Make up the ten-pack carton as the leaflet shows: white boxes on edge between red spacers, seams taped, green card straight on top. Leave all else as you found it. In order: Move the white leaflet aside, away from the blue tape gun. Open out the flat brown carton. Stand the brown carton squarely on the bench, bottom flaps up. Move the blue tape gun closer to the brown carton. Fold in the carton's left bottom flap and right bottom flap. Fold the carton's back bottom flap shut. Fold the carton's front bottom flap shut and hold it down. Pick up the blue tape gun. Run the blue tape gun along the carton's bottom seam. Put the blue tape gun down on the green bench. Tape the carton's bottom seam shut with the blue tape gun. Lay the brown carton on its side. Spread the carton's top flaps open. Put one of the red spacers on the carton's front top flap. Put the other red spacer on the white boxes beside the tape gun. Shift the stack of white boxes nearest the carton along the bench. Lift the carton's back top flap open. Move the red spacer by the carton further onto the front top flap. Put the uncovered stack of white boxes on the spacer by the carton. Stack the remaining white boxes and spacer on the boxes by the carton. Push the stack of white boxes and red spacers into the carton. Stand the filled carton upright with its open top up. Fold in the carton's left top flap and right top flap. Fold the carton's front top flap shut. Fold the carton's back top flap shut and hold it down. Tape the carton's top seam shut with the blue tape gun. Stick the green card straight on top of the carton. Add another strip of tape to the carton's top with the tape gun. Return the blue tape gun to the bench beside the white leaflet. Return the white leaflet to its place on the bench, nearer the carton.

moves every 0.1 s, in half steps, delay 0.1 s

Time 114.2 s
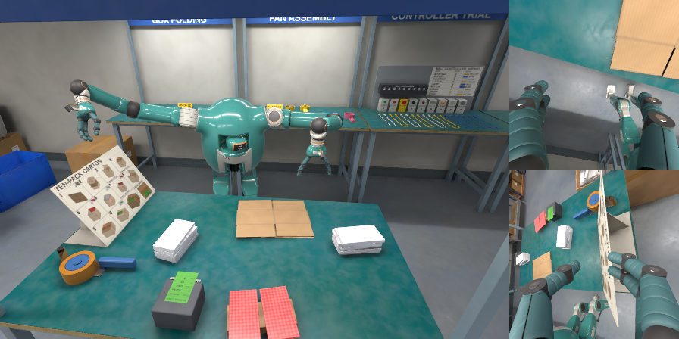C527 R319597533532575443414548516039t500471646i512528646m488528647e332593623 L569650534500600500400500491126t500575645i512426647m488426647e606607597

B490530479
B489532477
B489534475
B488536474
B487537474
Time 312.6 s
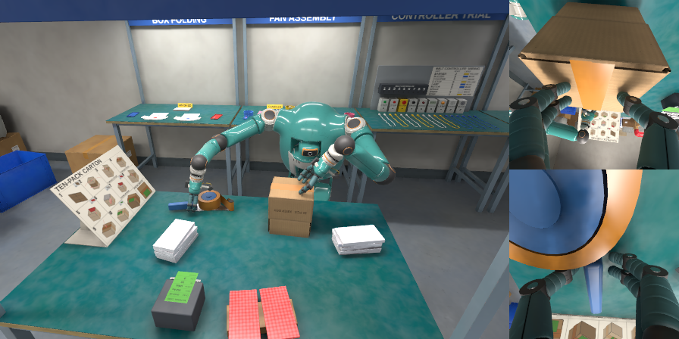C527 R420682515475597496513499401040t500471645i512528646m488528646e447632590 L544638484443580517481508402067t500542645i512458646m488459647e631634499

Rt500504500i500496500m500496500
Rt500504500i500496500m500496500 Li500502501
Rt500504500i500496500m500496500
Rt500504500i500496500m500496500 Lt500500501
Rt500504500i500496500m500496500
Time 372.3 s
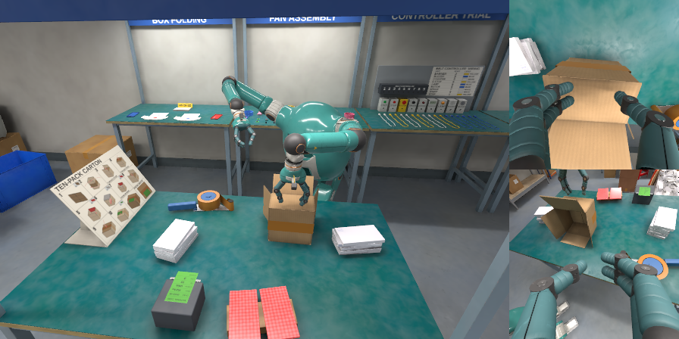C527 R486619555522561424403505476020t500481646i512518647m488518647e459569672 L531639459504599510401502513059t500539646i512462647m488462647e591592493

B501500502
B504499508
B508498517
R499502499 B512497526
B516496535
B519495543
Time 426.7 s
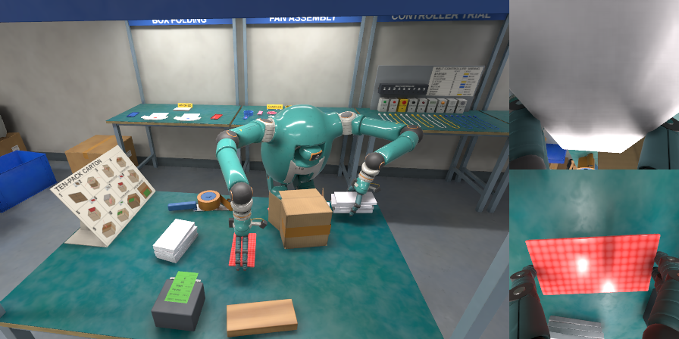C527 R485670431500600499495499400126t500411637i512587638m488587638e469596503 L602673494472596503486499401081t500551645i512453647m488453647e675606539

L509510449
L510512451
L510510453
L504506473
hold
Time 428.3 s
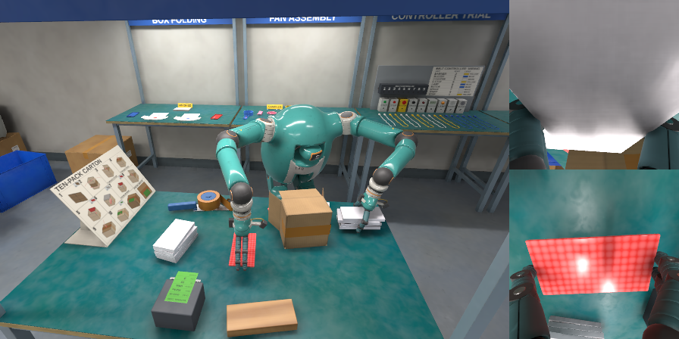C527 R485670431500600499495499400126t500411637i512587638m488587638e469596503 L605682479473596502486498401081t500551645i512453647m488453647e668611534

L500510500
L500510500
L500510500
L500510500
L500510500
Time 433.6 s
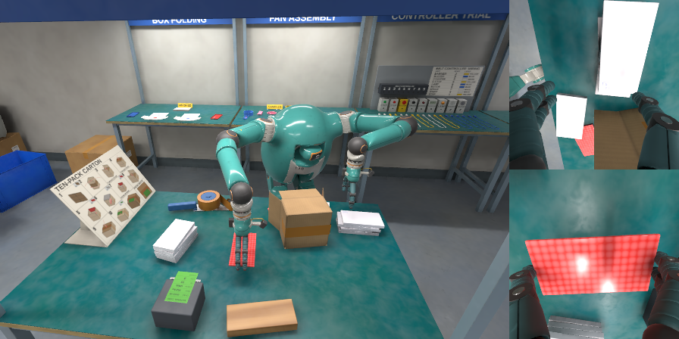C527 R485670431500600499495499400126t500411637i512587638m488587638e469596503 L595659496500600499482499402112t500565646i512436647m488436647e661592531

L440524590501506501500t500501500i500501500m500501500
L430528577500508500500t500493501i500507501m500506501
L422532558500508500500t500502499i500499499m500498499
L412536519503508500500t500501499m500498499
L414536484501508501500i500496499
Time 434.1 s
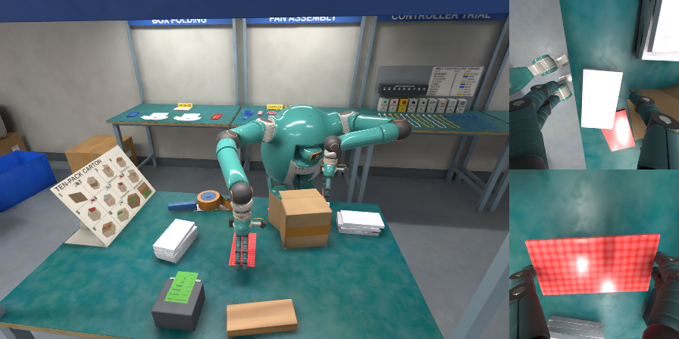C527 R485670431500600499495499400126t500411637i512587638m488587638e469596503 L577666518499600499476499403104t500561647i512441647m488440647e650594526

L446522483i500498500
L483508494500502500500
hold
hold
L496522499
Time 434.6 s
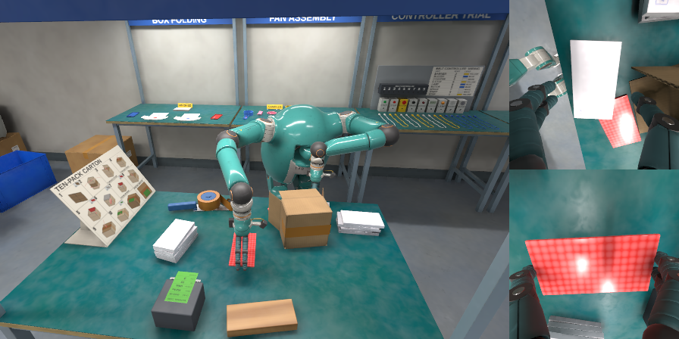C527 R485670431500600499495499400126t500411637i512587638m488587638e469596503 L565671516500600500472500404110t500564646i512437647m488437646e638598521

L490544499500498500500
L492554500e483526494
L497552500
L499530501
L500508500
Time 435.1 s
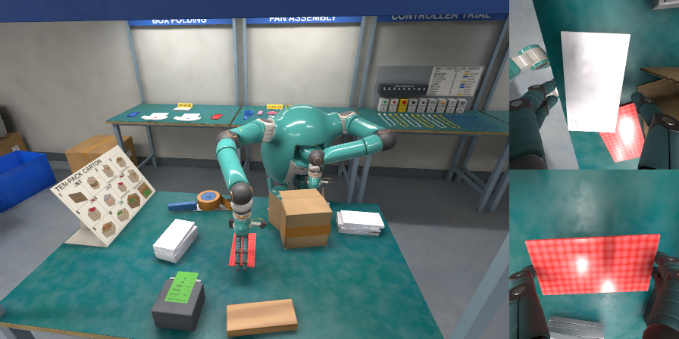C527 R485670431500600499495499400126t500411637i512587638m488587638e469596503 L563682516500600500473500404110t500564646i512437647m488437646e636604520

L500500500
hold
hold
L500504500
L500510500
L500512500
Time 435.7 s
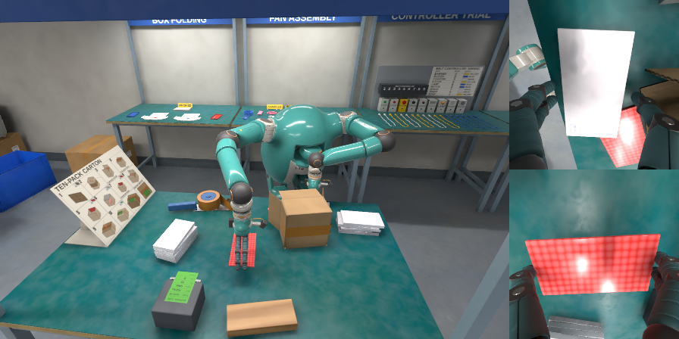C527 R485670431500600499495499400126t500411637i512587638m488587638e469596503 L563684516499600500473500404110t500564646i512437647m488437646e636605520

L500512500
L500512500
L500500500
hold
hold
hold
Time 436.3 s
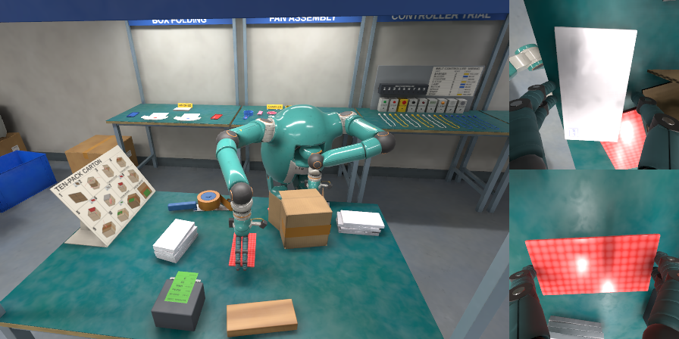C527 R485670431500600499495499400126t500411637i512587638m488587638e469596503 L563685516500600500473500404110t500564646i512437647m488437646e635606520

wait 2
L500498500
Lt500495500i500504500m500505500
L500498500t500494500i500505500m500506500
Li500505500m500506500
Li500505500m500506500
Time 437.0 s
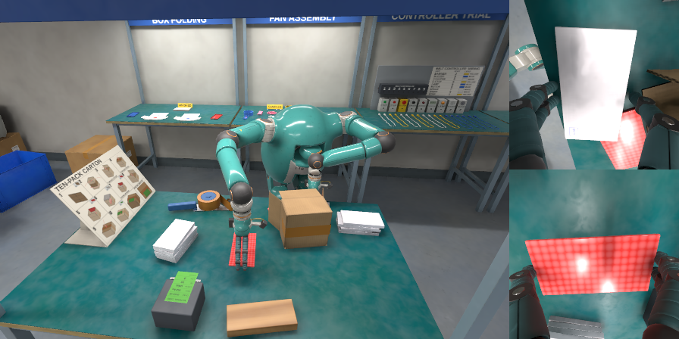C527 R485670431500600499495499400126t500411637i512587638m488587638e469596503 L563685516499600500473500404102t500560646i512441647m488441646e635606520

Li500505500m500506500
Lt500498500i500505500m500506500
Lt500497500i500505500m500506500
Lt500497500i500505500m500506500
Lt500496500i500505500m500506500
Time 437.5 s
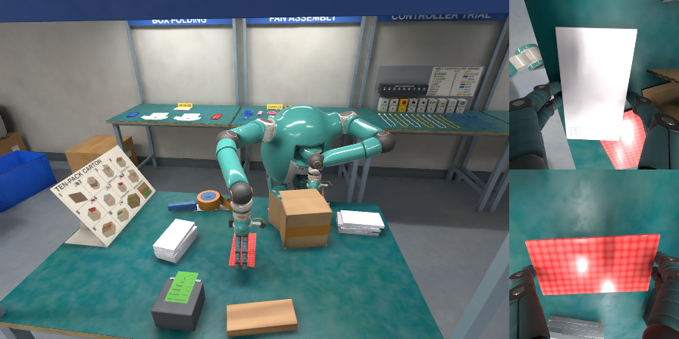C527 R485670431500600499495499400126t500411637i512587638m488587638e469596503 L563685516499600500473500404091t500556646i512448646m488449646e635606520

Lt500496500i500505500m500506500
Lt500496500i500505500m500501500
Lt500501500i500501500
Lt500495500i500504500m500505500
Lt500489500i500508500m500509500
Lt500484500i500511500m500512500
Ri500493503
Lt500484500i500512500m500513500
Lt500484500
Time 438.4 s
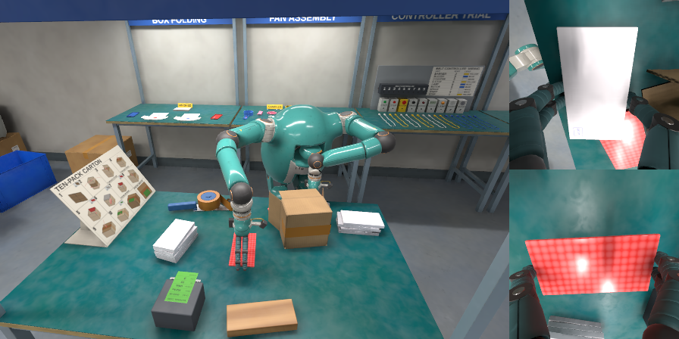C527 R485670431500600499495499400126t500411637i512587638m488587638e469596503 L563685516499600500473500404082t500553645i512453646m488454646e635606520

hold
R497500500500504500500 L500496500
R487498504500526500500 L500474500
R477496508500550500500 L504452501
R472494511500560500500 L530450502500498500500
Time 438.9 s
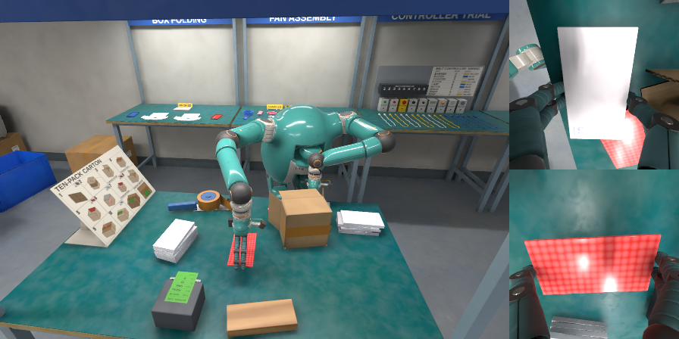C527 R484670431500600499487499401126t500411637i512587638m488587638e468596503 L563683516499600500473500404082t500553645i512454647m488455647e636605520

R472494511500560500500 L559462500500496500500
R472494508500560500500 L578470496
R472494508501562499500 L583472491500496500500
R470494510501562499500 L581474485500496500500
R470496510500560500500e489488511 L579476481500496500500
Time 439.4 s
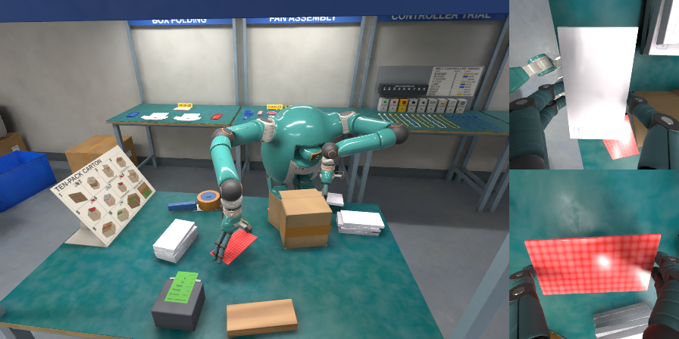C527 R476668434501600499434500425126t500411637i512587638m488587638e463595506 L579672515499600499475499403082t500553645i512454647m488455647e652598526

R473494510500560500500 L577476469501496499500
R473494510500560500500 L572478457501496499500e549486533
R470496510501562501500 L558482442500494500500e531488523
R470496510501562501500 L544486428e513494510
R472494508500560500500 L530490420500496500500
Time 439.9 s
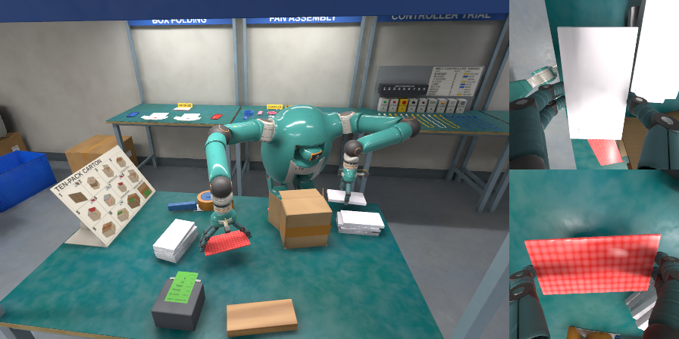C527 R467666437500600500402500480126t500411637i512587638m488587638e459592510 L601665503499600500480499402082t500553645i512454647m488455647e668594535

R472494508500560500500 L522496414500496500500
R470496510500562500500 L515498412499496499500
R472494508500560500500 L510498419499496499500
R470494510500560500500 L507498451
R470496510500562500500 L502500484
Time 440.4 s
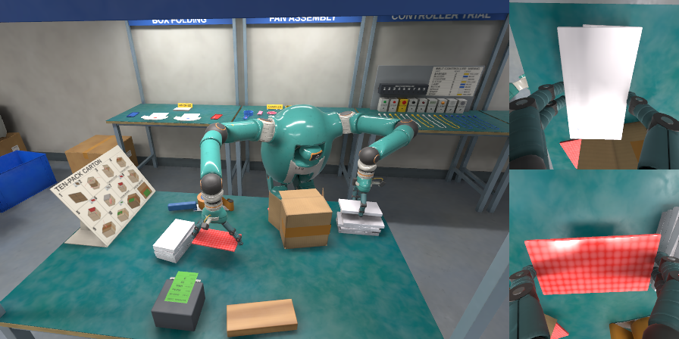C527 R460665439500600499405500532126t500411637i512587638m488587638e456591512 L606665482500600500483500401082t500553645i512454647m488455647e662597531

R472494511500562500500
R472494511501560501500
R472496508501560501500e497492508
R472496508500560500500e496490510
R472494508500560500500
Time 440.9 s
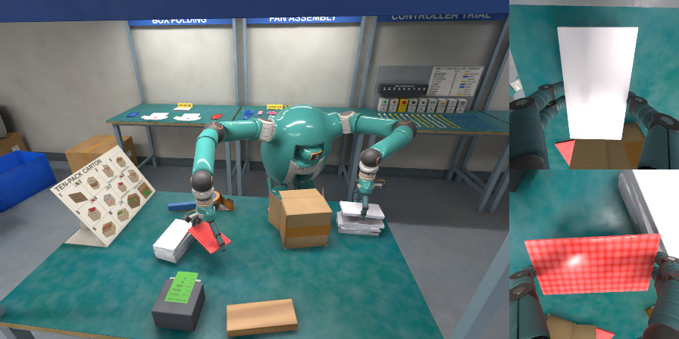C527 R452664442500600500439500579126t500411637i512587638m488587638e454590515 L606665480500600499483499401082t500553645i512454647m488455647e661597530

R470494510500562500500
R472496511500560500500 L500500500
R472494511500560500500
R472494508500562500500
R470496510500562500500
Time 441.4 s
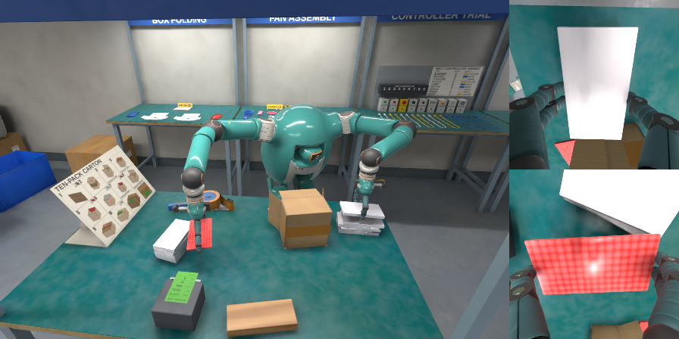C527 R443662445500600500499500600126t500411637i512587638m488587638e451590518 L606665480500600499483499401082t500553645i512454647m488455647e661597530

R470498510500560500500
R470496510500560500500
R473496510501560501500
R472498511501562501500
R470498510499562501500
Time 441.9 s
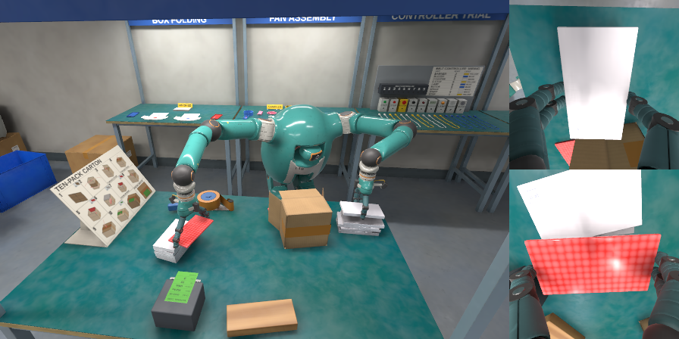C527 R436661447500600500549500587126t500411637i512587638m488587638e450590519 L606665480500600499484499401082t500553645i512454647m488455647e661597530

R470498510499562501500
R472498508500560500500
R472498508500560500500
R472500511500560500500
R472500511500560500500
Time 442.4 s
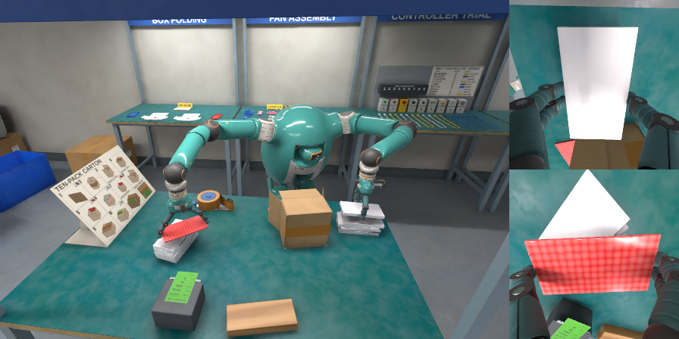C527 R428661449500600499589500545126t500411637i512587638m488587638e448590521 L606665480500600499484499401082t500553645i512454647m488455647e661597530

R470500510500562500500
R472500508500562500500i500492504
R472502508500560500500
R473502510500556500500
R484500507500534500500
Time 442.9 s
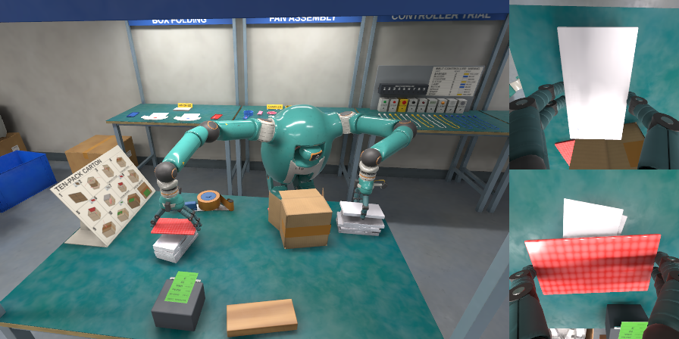C527 R420661452500600499599500488126t500411637i512587638m488587638e447592521 L606665480500600499484499401082t500553645i512454647m488455647e661597530

R494500503499512501500
hold
hold
R500514500 L500512500
R500528500 L500522500
